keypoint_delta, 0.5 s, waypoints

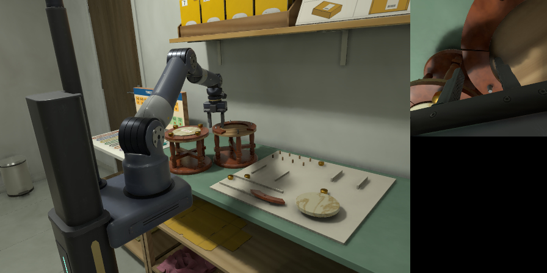R 30 400 1415, 0 100 0, 95 0 -31, 53. Base. Camera 583, -2 31 95, 100 7 0

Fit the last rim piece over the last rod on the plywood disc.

R516454465493498494496501506 B500500500
